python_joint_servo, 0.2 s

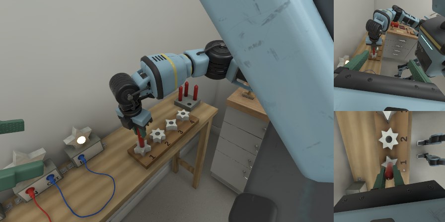R joints 129 7 -102 74 -82 91 151, 557 -36 118, 2 -16 -99, -100 -7 0, 20. L joints 99 46 -25 83 -50 101 -44, 494 250 370, -16 -90 -40, -99 17 1, 110. Torso joints 388. Base. Camera 218 255 566, 47 -63 -62, -81 -59 -1
right.servo_j([2.245, 0.129, -1.776, 1.290, -1.431, 1.592, 2.636])
right.gripper.move(0.020)
left.servo_j([1.722, 0.797, -0.443, 1.452, -0.865, 1.770, -0.773])
left.gripper.move(0.110)
torso.move(0.388)
base.move(0.000, 0.000, 0.000)

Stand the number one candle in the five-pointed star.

right.servo_j([2.229, 0.129, -1.784, 1.293, -1.445, 1.576, 2.641])
right.gripper.move(0.014)
